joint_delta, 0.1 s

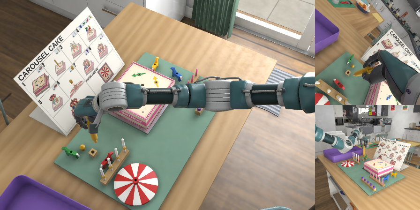R joints 51 30 -22 62 16 -75 34, 717 -367 192, 0 -1 -100, 86 -52 0, 14, tips 15 30 124, 24 59 126, 6 61 126, -10 42 57, -22 42 51. Torso joints 786. Base. Camera 595 235 1143, -10 -56 -82, -99 17 0

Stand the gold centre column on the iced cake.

R461559536575542461476486t501514496i498493498m500492497r499501499l500500501 B500500500
